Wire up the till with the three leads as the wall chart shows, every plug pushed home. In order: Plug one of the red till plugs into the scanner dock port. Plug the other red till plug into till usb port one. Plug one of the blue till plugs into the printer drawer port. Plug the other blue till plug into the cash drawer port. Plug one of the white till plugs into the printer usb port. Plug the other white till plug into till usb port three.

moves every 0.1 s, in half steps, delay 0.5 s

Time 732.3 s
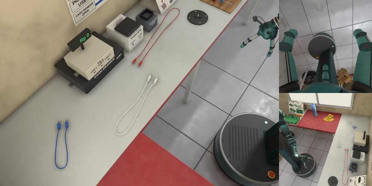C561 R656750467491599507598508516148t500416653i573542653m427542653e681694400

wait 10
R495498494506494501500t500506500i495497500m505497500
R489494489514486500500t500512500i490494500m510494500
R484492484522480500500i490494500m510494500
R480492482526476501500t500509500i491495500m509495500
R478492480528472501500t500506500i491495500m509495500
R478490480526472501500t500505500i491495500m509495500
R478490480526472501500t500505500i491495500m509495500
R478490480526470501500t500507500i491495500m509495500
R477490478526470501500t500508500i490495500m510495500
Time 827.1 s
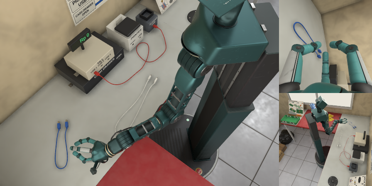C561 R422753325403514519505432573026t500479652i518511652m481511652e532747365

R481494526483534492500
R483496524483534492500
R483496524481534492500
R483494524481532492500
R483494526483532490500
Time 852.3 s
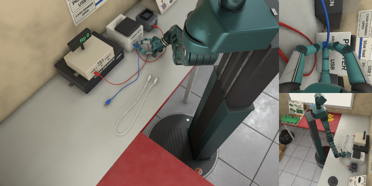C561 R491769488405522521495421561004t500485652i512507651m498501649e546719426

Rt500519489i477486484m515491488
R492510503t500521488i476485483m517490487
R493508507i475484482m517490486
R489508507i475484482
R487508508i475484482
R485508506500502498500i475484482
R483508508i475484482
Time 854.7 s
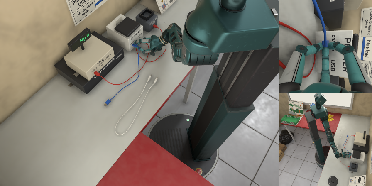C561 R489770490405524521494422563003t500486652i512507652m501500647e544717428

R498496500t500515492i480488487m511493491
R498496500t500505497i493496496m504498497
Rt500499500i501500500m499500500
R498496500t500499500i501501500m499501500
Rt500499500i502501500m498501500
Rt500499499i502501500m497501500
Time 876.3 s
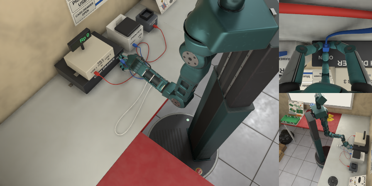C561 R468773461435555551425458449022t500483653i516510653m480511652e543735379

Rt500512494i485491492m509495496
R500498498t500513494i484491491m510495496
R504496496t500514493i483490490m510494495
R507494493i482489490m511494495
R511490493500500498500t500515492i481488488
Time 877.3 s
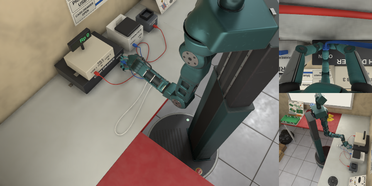C561 R469772460435555551425458449013t500485652i515509652m489506649e544735378

Rt501518490i479484485m508496495
Rt501518490i480484486
Rt501517491i481484487m508496496
R498502502t501517491i481484486m508496496
R496506504493500495500t501517491i481483486m508496496
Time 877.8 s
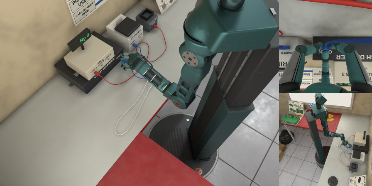C561 R471768458436557551424459449013t500485652i515508652m490506649e544735377

R493508509489500491500t501518490i481483486m508496496
R491504509491498493500t501518490i481483485m507496496
Rt501517491i481482486m507497497
R498500502500500498500t501517491i481482486m507497497
Rt501517491i481482486m506497497
Rt501517490i481482485m506497497
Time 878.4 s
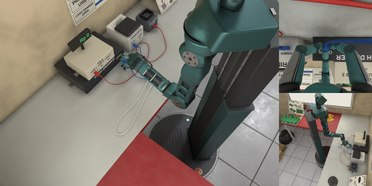C561 R470769458437559550423460450013t500485652i515508652m490506649e543735378

Rt502517490i481482485m506498497
R498500500t502518490i481481485
R496500500t502517490i481481485m505498498
R494500503t502517490i481481485m504498498
R494500505t502517490i481481485
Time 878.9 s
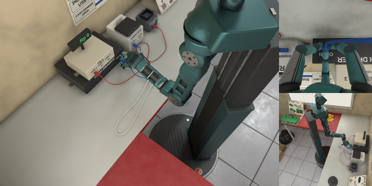C561 R469770460438563547422461451013t500485652i515508652m490506649e540734381

R494500505t502518491i481481485m504499499
Rt502518491i481481485m503499499
R494500503500500502500t502518491i482480485
R494500503505500507500t502518490i482480484m503499499
R494500503507500509500t502518490i482480485m502500500
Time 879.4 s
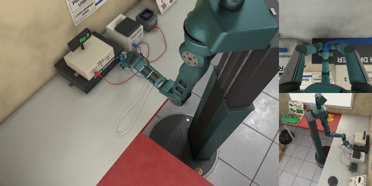C561 R468770460438563547422461451013t500485652i515508652m489506649e540734381

Rt502518490i482480485m502500500
R496498502502500504500t502518490i482480485m502500500
Rt502518490i482480485
Rt502518490i482480485
R494498503502500502500t502523486i476477479m506498497
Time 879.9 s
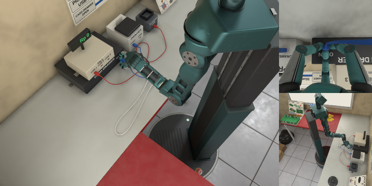C561 R468770461437561548423460451013t500485652i515508652m489506649e540734381

R494498503507500507500t502524486i475476478m507497497
R493498505509500511500t502522487i477477480m506497498
R491498505t502522487i477477480m506498498
R489496507t502522487i478477480m505498498
Rt502522487i478477480m505498498
R489496507t502522487i478477480m504499498
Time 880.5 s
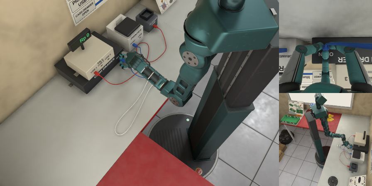C561 R468770461436558550424459450013t500485652i514508651m489506650e541735380

R487496508t502522487i478476480m504499498
R487496508t502522487i478476480m504499498
R485496510t502522487i478476480m504499499
R483496512t502522487i478476480m504499499
R483496512t502522487i478476480m503499499
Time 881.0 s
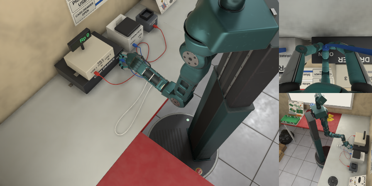C561 R467770461434554552425457449012t500485652i514508651m490506650e542735379

R481496512t502522487i478476480m503499499
Rt502522487i478476480m503499499
Rt500520489i475486484m517490488
hold
hold
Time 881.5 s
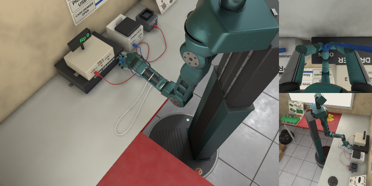C561 R467770462434554552425457449012t500486652i514508651m490506649e541735380

hold
R483496510m514492490
R481494510
R481494512
R481494512502498504500
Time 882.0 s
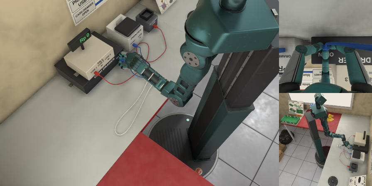C561 R466770462434554552425457449011t500486652i515508651m491505648e541735380

R481496512
R479496512m514492490
hold
R479498514
hold
hold
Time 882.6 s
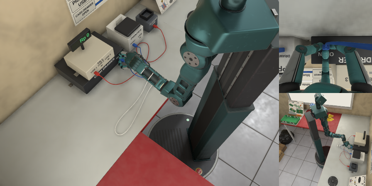C561 R466770462434554552425457449010t500486652i515508651m493504647e541735381

R489498505502500502500t500519490i476486485m511493492
R496498498t500517491i478488487m509495494
R498498496502500502500t500516492i480489489m508495495
R500498496t500512494i485491492m506497496
Rt500504498i495497498m502499499
Rt500500499i500500499m500500499
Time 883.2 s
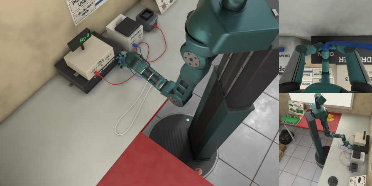C561 R466770462433553552426457448009t500486652i515508651m494504647e540734381

R504500496t500499500i501500500m499500500
R509500491498498498500t500501499i499500499m500500499
R515502488495500494500t500501500i500500499m499500500
R517500486495500493500t500499499i502501500m498501500
R516502484495500493500m498501500
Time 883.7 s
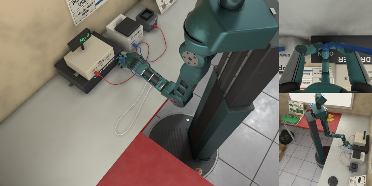C561 R466770462433552553426457448011t500484652i515509652m493504648e542735380

R517504486495500493500
R511504491495500494500i499500500
hold
hold
Rt500501501i500500501m492505505
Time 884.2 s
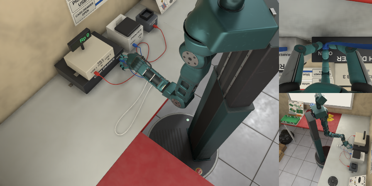C561 R469770459435556551425459449015t500482652i517510651m491505647e543735378

Rt500503501i498499501
Ri497498501
Rt500505500i496498500
Rt500505500i495497500
Rt500505500i495497500
Rt500505500
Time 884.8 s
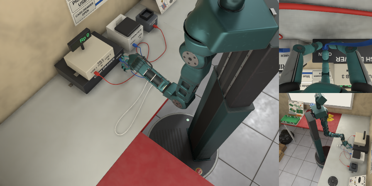C561 R471770458436559550424459450017t500481652i517510651m489506648e544735378

Rt500500499i495497500
Rt500499500i495497500
Rt500504498i495497497m505497498
Rt500509497i491495494m510494496
Rt500510496i491495493m510494495
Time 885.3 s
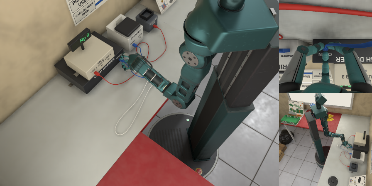C561 R471771458436559550423460450015t500488653i512507653m481511653e544735378

Rt500509496i490494494m508495496
Rt500510495i489494493m509495495
Rt500511495i488493492m510494495
Rt500511494i487492491m511494494
Rt500512494i486492491m512493494
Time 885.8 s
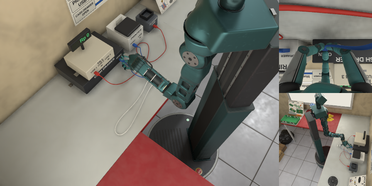C561 R471771458436559549423460450008t500490652i508505652m485509651e544735378

Rt500513493i485491490m513492493
R498498502
R496496502
R494496505
R491496507
R489496509
R485496512
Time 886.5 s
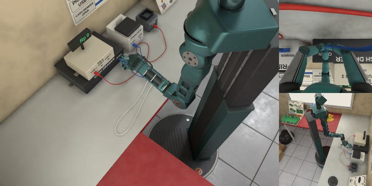C561 R471770458436559550424459450007t500491652i508505652m486508651e544735377

R483498514
R482498516
R478498519
R476496519
hold
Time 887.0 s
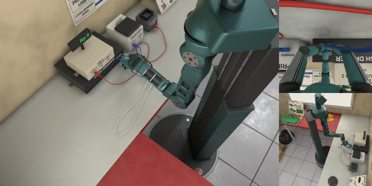C561 R471770458437560549423460450006t500491652i508505652m486508651e544735378

hold
R489498507500500502500
R496500502500500500500
Rt500508495i489494493m509495495
R496500502t500500499i499499498m504498500
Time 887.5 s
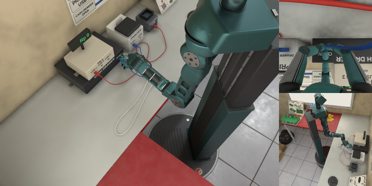C561 R470770458437560549423460450006t500491652i508505652m486508650e542735379

Rt500494500i505503500m500500501
Rt500493501i506504501m499500502
Rt500493501i506504501
R500502500i503502501
R504496496t500497500
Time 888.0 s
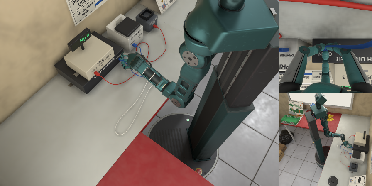C561 R470770458437560549423460450007t500491652i508505652m486508651e543735379

R509490493t500501500
R515480488
R521472486
R526462481
R528460479
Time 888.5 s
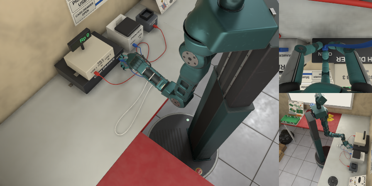C561 R470770459437560549423460450018t500482653i515508653m485508653e542735379

R519474486
R507492495
R500500500
hold
hold
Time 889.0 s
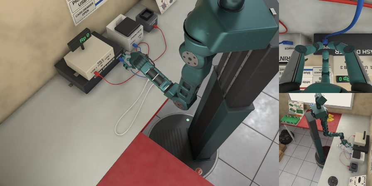C561 R475763455437560549423460450017t500483653i515508653m486508653e546735376

hold
R501482494498502502500t500495500i504502500m496503500
R503468488499508506500
R503472488498516514500
R503488488497522523500
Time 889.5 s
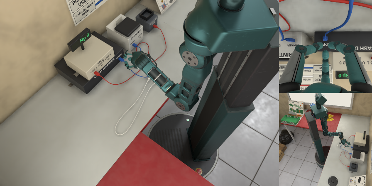C561 R476761453437560549423460450017t500483653i515508653m486508653e548735375

R505494487497526527500
R503494488497528527500
R503496490497528527500
R501496490497526527500
R503496488497526527500
